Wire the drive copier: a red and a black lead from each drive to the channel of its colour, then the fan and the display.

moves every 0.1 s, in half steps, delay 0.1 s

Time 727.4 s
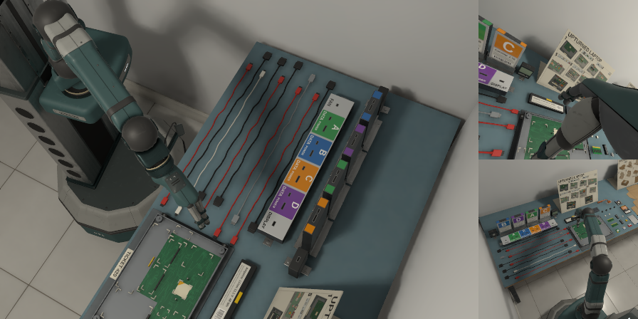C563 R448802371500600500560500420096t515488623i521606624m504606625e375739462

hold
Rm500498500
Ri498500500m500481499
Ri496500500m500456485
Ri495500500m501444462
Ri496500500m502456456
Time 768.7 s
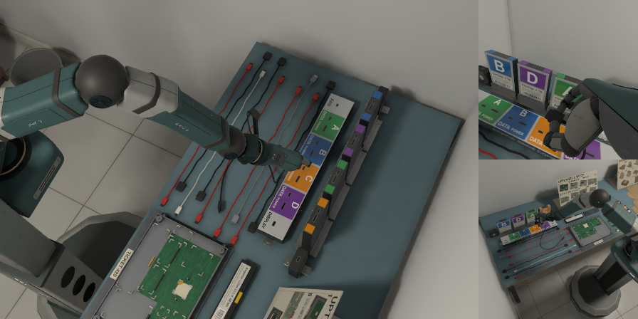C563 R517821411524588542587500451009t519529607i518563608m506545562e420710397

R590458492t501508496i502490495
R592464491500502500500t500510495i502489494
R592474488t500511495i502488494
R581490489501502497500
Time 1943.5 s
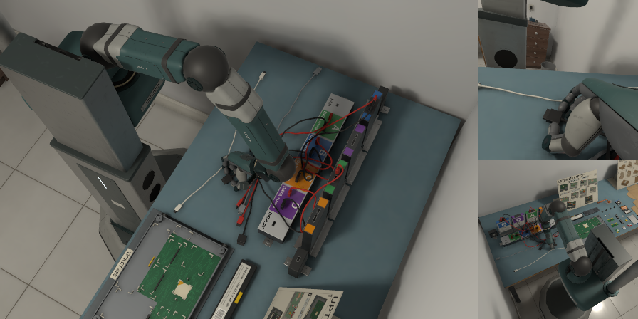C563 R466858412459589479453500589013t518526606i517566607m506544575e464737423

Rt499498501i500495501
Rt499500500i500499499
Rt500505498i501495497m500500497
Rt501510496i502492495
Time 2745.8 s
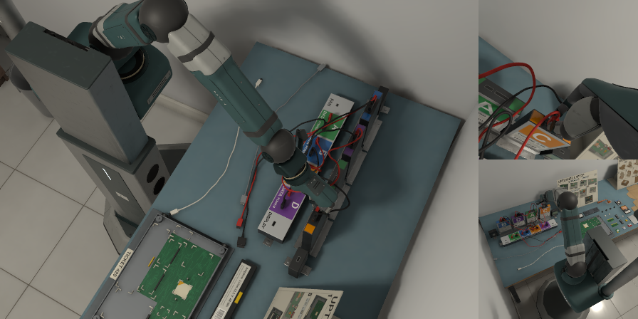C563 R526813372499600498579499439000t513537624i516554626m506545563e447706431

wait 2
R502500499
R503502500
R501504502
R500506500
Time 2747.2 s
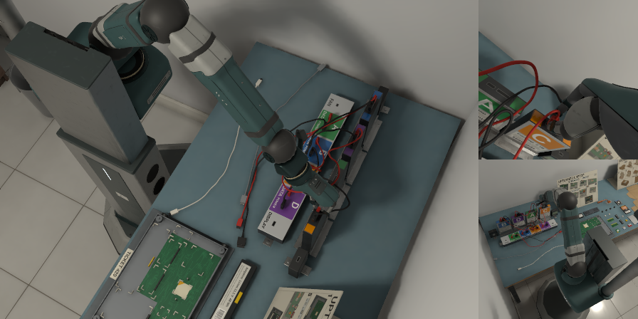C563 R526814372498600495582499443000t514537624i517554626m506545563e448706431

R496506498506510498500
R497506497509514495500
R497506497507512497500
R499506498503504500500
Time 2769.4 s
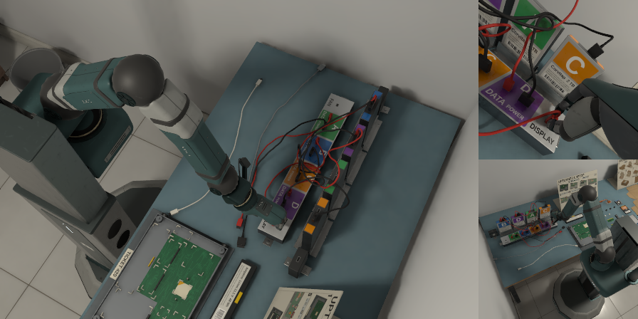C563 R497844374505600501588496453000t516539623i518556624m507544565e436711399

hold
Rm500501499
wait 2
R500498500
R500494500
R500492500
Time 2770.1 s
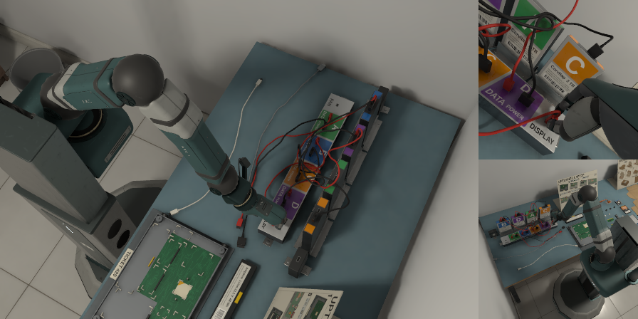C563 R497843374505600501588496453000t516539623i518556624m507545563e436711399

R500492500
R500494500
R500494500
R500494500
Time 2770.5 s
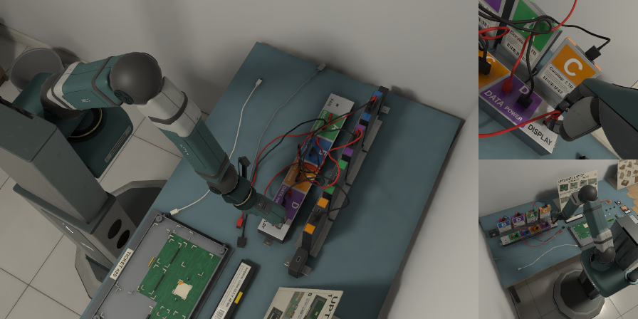C563 R497842374505600501588496453000t516539623i518556624m507545563e435710399

R500494500
hold
R500498500t503517493
hold
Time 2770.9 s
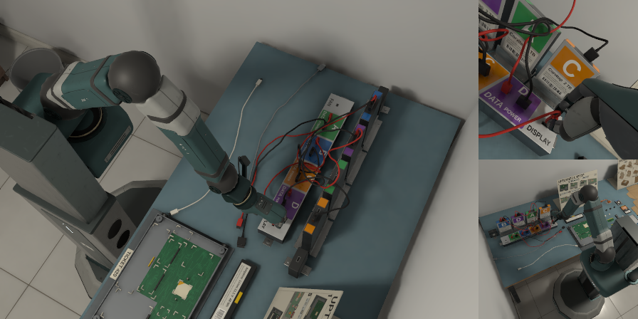C563 R497841374505600501588496453000t516539623i518556624m507545563e434710399

hold
R500484500
R500466500
R500450500501500502500
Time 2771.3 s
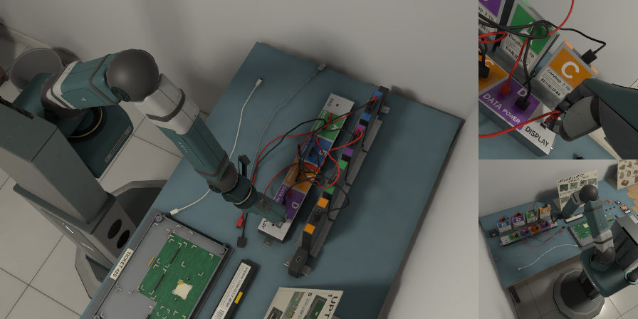C563 R497838374505600501588496453000t516539623i518556624m507545563e433707400

R503438497503500503500
R502422490501500504500
R501408479499502506500
R496404470
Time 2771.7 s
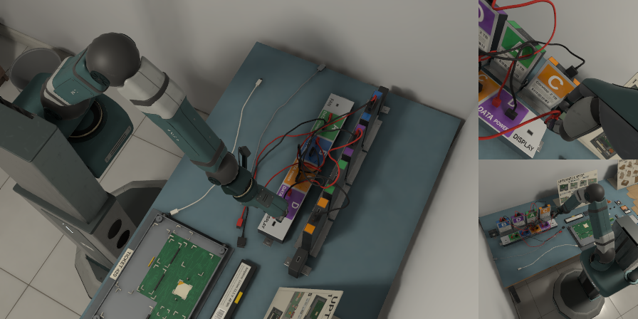C563 R497822371502600502588499452000t516539623i518556624m507545563e423698404

R491406464497500505500
R485406463495500504500
R484412467495500504500
R488444479497500503500
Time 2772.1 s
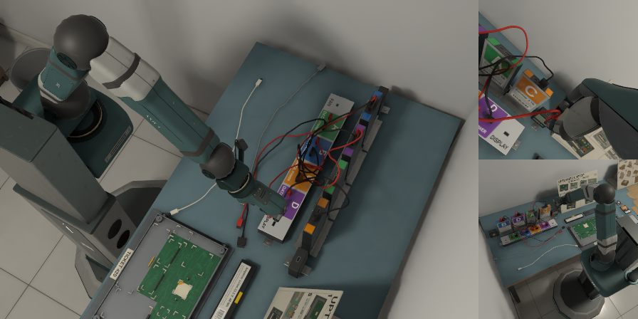C563 R495802364499600499588500452000t517539623i518556624m507545563e411690408

hold
R500500497
hold
Rt504517493
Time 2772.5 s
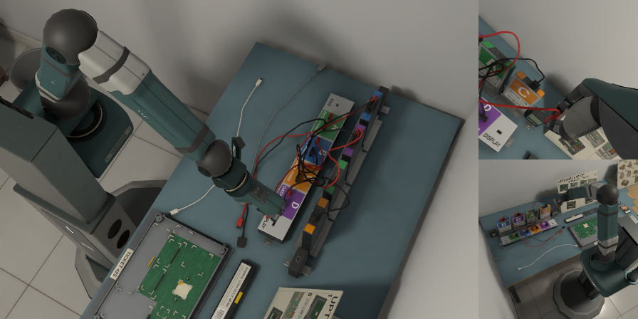C563 R494799363499600498588500452000t517539623i518556624m507545563e410689408

hold
B504500500
B517500500
R501500502 B532500500
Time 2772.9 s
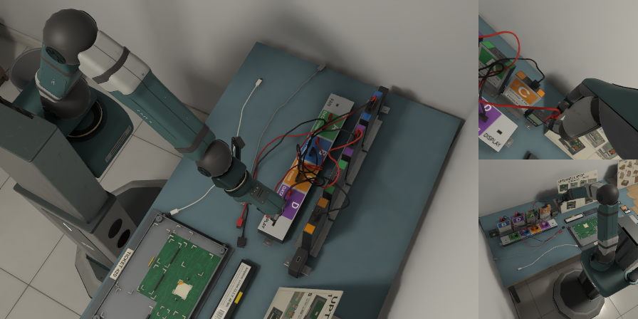C563 R495799365499600498588500452000t518539623i518556624m507545563e411689411

B544500500
B545500500
B537500500
B522500500
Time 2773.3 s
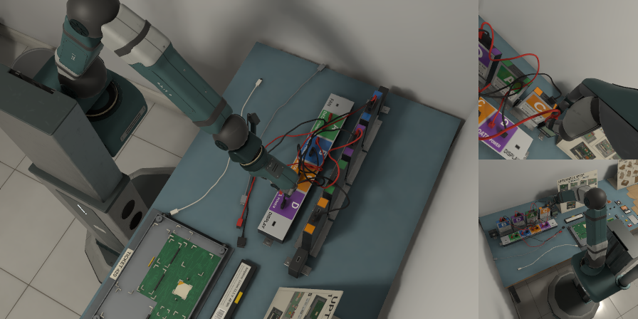C563 R504800381499600498588500452000t518539623i518556624m507545563e420689426

hold
hold
hold
hold
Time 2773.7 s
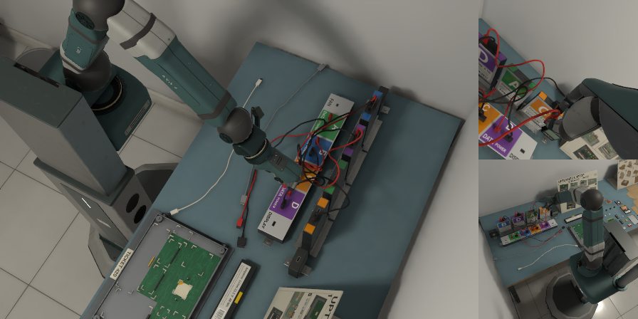C563 R505799382499600498588500452000t518539623i518556624m507545563e421689427

hold
hold
hold
R539492484499504493500
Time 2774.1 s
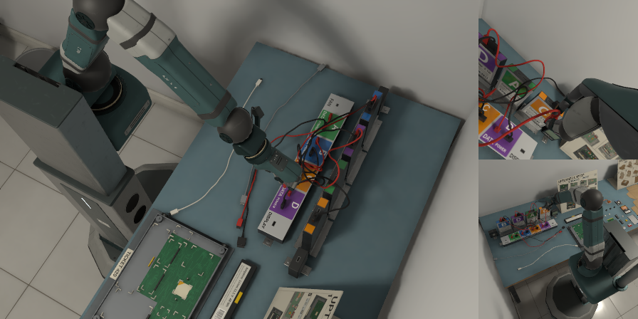C563 R505799382499600498588500452000t518539623i518556624m507545563e421689427

R577488468500508487500
R592500461501508486500
R583518463501508486500
R553542470500506490500
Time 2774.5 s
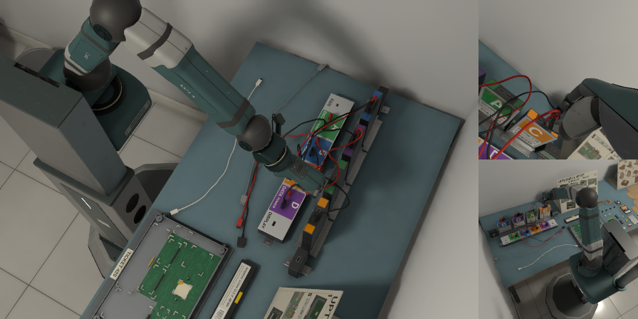C563 R522800375508600499585493447000t518539623i518556624m507545563e431696422

R522560480
R504558486499502498500t502518493i502482492
R498544488
R495524494
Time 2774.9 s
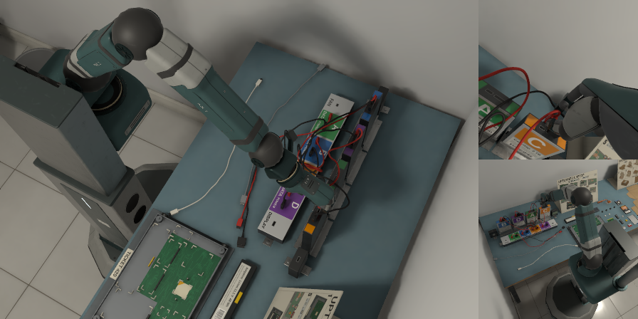C563 R525811371509600498584491446000t518539623i522556624m507545563e437703418

hold
Ri497481491
hold
Rt505518492
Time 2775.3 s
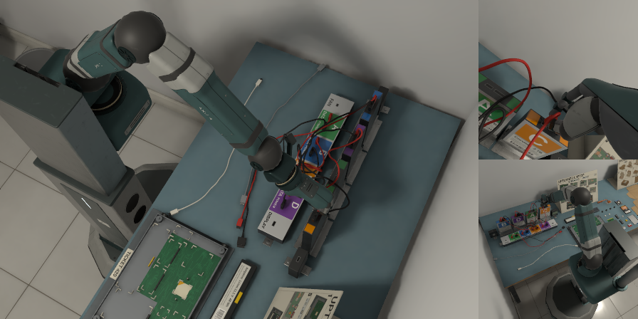C563 R525812371509600498584491446000t516539623i516556624m507545563e437703417

Rt502519492i504482492
hold
hold
Ri493486493
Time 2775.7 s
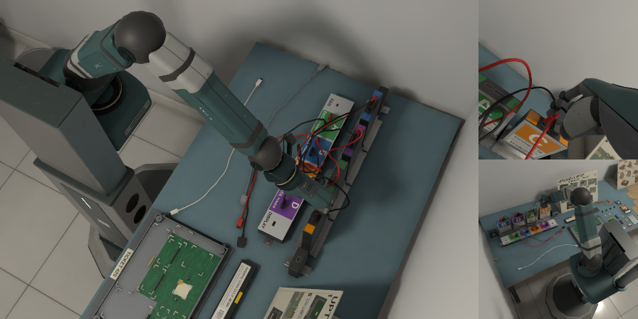C563 R525812371509600498584491446000t512544621i528551623m507545563e437703417

hold
Rt506512495i492489495
R500500497t506508498i495489496
Rt506505499i497490496
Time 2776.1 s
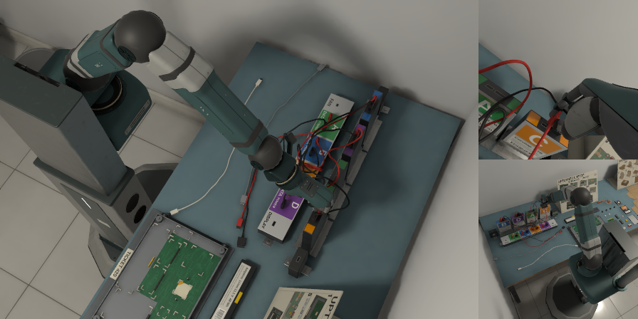C563 R525811371510600498584491446000t509543621i519557625m507545563e437703418

Rt507504499i499492497
R496502498t506505499
Rt506504499i500493498
Rt505504499i500494498
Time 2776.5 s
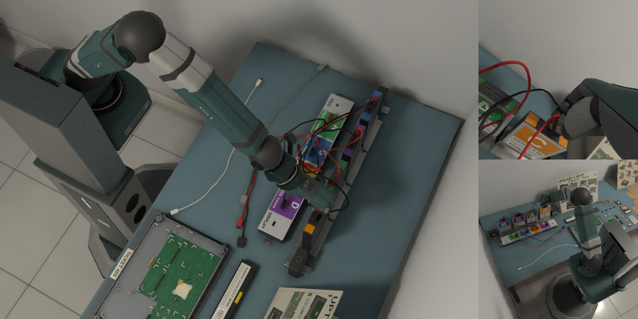C563 R525811371510599498584491446000t511540623i517557625m507545563e437703418

Rt505503500
Ri501494499
Rm500500501
Rt503503499i501495498
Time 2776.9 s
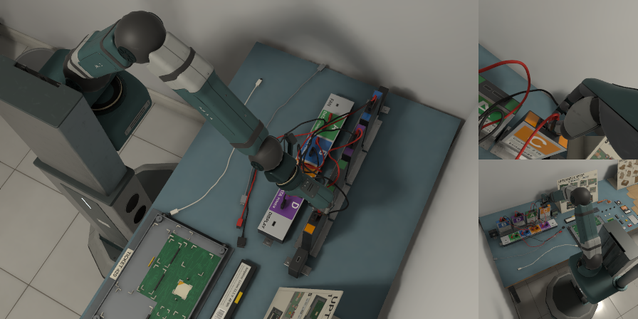C563 R525811371510600498584491446000t513539624i516558626m507545563e437703417

Rt503505499i501492498
R498500501t503506498i501492497
R498498501
R497496500i501491497m500500499
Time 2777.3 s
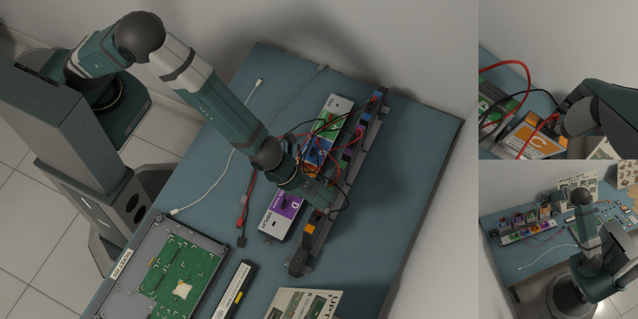C563 R525811371510600498584491446000t513540624i517558625m507545564e437703418

R497494500
hold
hold
hold
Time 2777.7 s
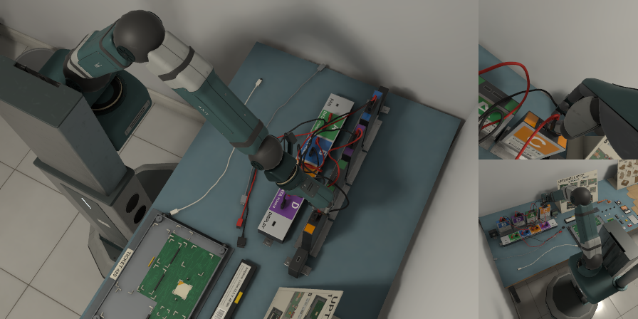C563 R525811371510600498584491446000t513539624i517558625m507545563e437702418

R469484507501502502500
R439474514501502504500
R413488517499502506500
R403518514499504506500t502505499i501490497
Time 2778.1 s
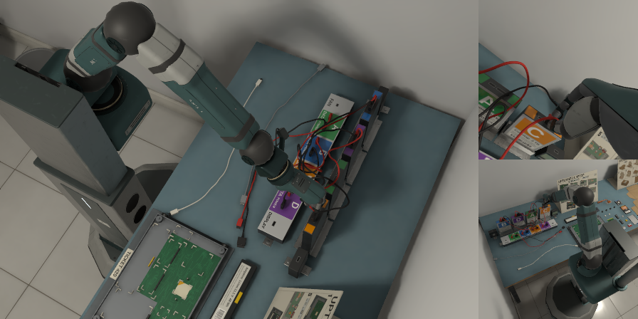C563 R514808373508600498583492445000t515539624i516558625m507545563e430697420

R421544507501506502500t501506498i501492497m500500501
R437566502503508500500
R453580502503508500500t501507498m500501500
R467582501502506499500
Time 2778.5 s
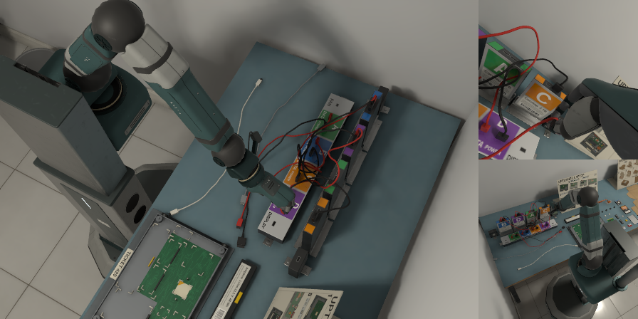C563 R500820374507600498580493441000t515539624i516557625m507545564e430697418

R482574500
R489560499500502500500
R494546499
R497534500
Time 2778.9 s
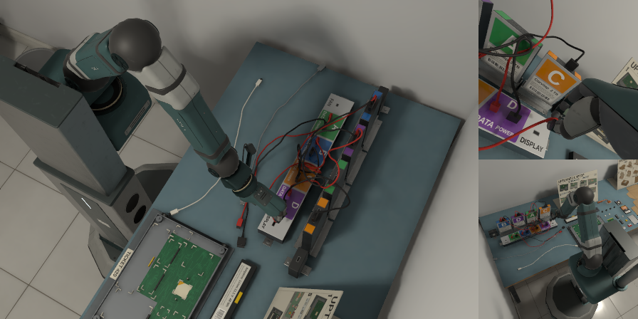C563 R498834374508600499579493439000t515539624i516557625m507546563e436705412

R500520500
hold
hold
hold
R499506498502496509500
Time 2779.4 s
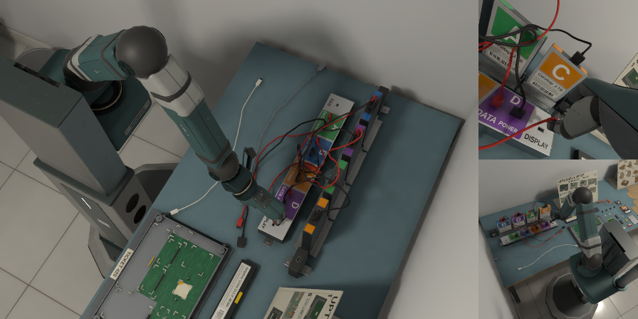C563 R498836374508600498579493439000t515539624i516557625m507546563e438706411

R497514497504494515500
R499522496504492517500
R500526497505492516500
R502516499503496510500
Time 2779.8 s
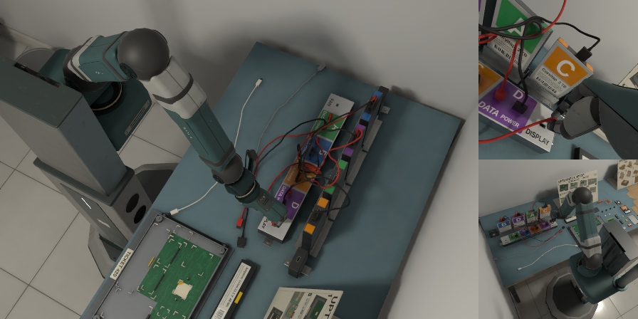C563 R497840374497600501582503443000t515539624i516557625m507546563e439709410

R500506500
hold
hold
Rt501509497i501491497
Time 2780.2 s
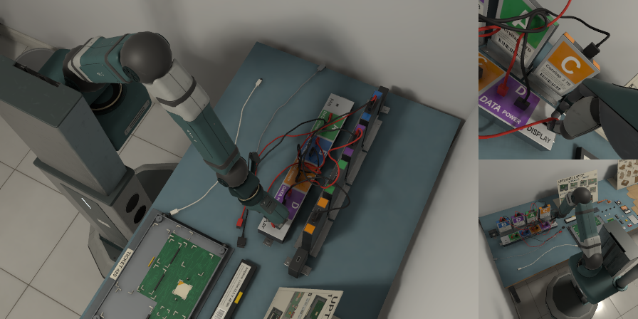C563 R497840374495600502582506444000t515538624i516557625m507546563e440709410

R498502501t501510497i501490497
hold
R500500500t502510497
hold
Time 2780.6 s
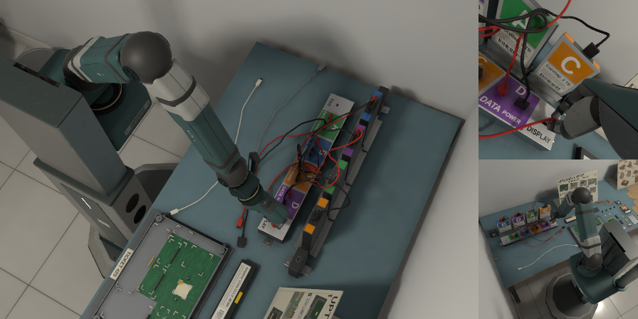C563 R497840374495600502582506444000t514538624i516556625m507546563e439709410

hold
hold
hold
R498498501494494499500
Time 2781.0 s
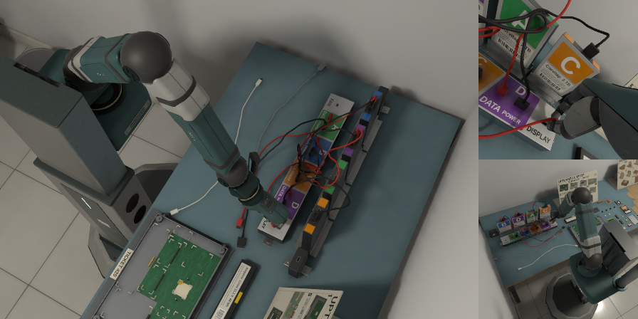C563 R497840374495600502582506444000t514538624i516557625m507546563e439709410

R500498503490490498500
R500496503489488496500
R500494503487488497500
R498494501487488497500
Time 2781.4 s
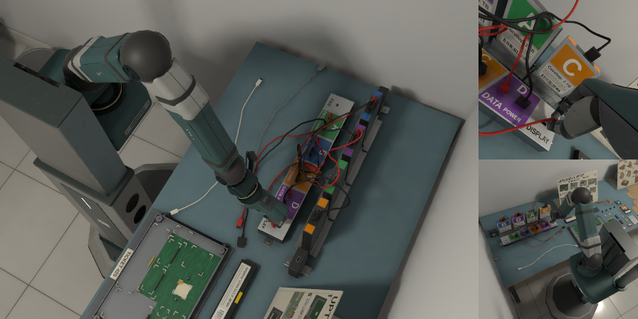C563 R497840374496600495586501449000t514538624i516557625m507546563e439708411

R498496501487490497500
R500496503489490496500
R500496503489490496500
R500498503493494498500
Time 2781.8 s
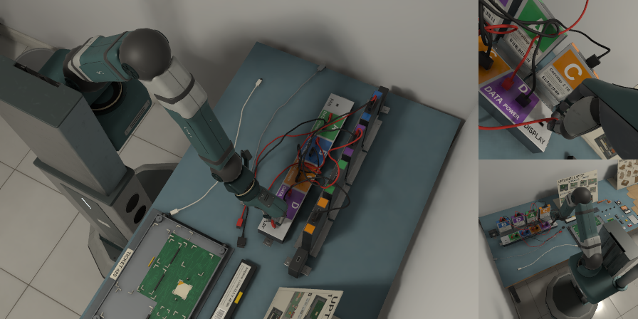C563 R497839374499599486590495457000t514538624i516557625m507546563e439708411

R500500500497498500500
R500500500
hold
hold
R500500500496494501500
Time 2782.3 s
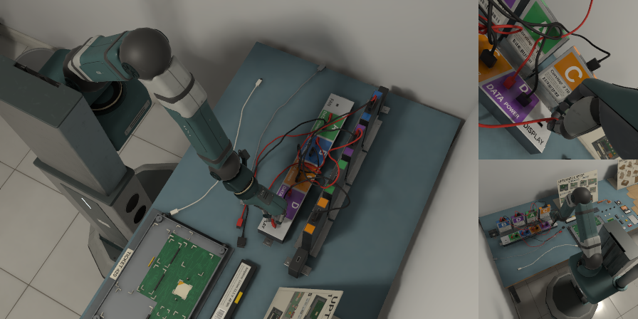C563 R497839374500599484591493459000t514538624i516557625m507546563e439708411

R500500500493490503500
R500500503491488505500
R500500503490488503500
R500500503490488503500
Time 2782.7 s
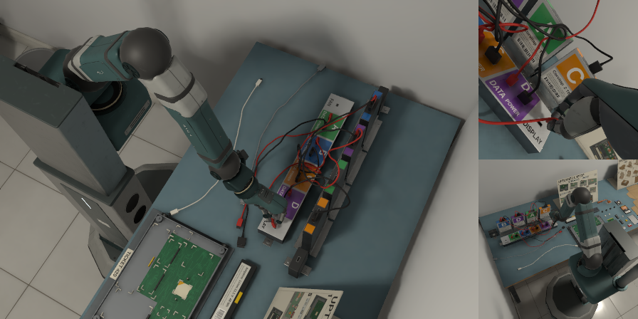C563 R497839374499598479594493466000t514538624i516557625m507546563e439708412

R500500503490488503500
R501500502490488503500
R501500502490488503500
R500500503490486503500
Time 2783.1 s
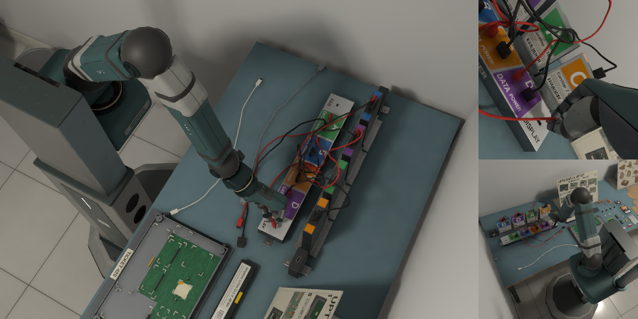C563 R497839374499596471596493475000t515538624i516557625m507546563e440708412

R500500503488488502500
R501500502493492501500
R500500500
hold
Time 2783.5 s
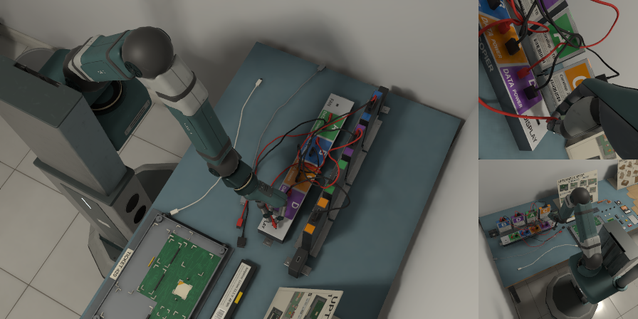C563 R497838374500594465598493482000t515538624i516557625m507546563e440708412

hold
R500498500506506501500
R502498499510510500500
R500498497512512498500
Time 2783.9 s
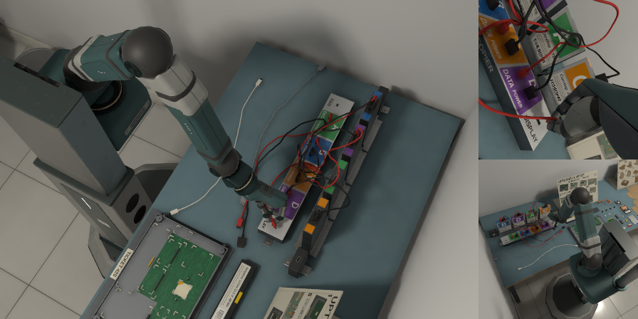C563 R497838374499595469597494478000t515538624i516557625m507546563e440708412

R500500497513514500500
R500500497513514500500
R500500497512514498500
R500498497510512497500
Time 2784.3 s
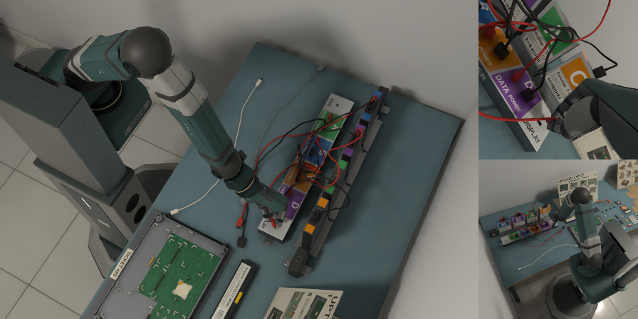C563 R497839374497597478595496468000t515538624i516557625m507546563e439708412

R500498497510512497500
R499498498512514498500
R499500498512514498500
R500500497510512497500
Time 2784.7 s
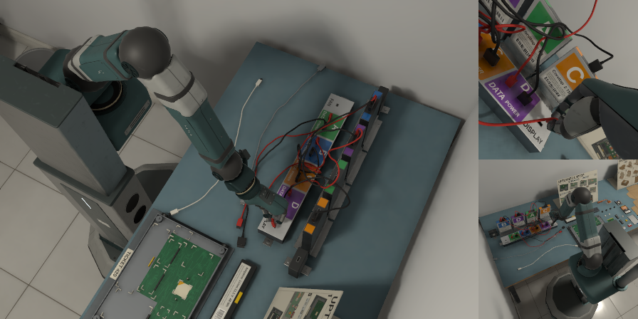C563 R497838374497599486591497459000t515538624i516557625m507546563e439707412

R499500498510512497500
R499500498510514497500
R499500498510514497500
R499500498509512498500
